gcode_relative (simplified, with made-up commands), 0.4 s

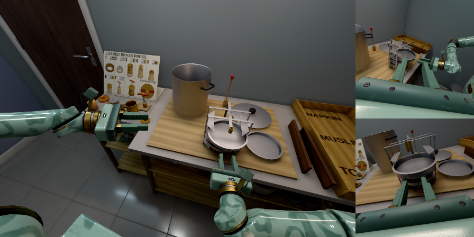R 456 -33 957, 96 15 -22, 15 -99 1, 32. L 382 240 1113, 50 -86 -14, -87 -50 1, 36. Base. Camera 132 31 1412, 68 27 -68, 37 -93 0

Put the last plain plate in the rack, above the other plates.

T1 G91 G1 X40.4 Y5.8 Z1.7
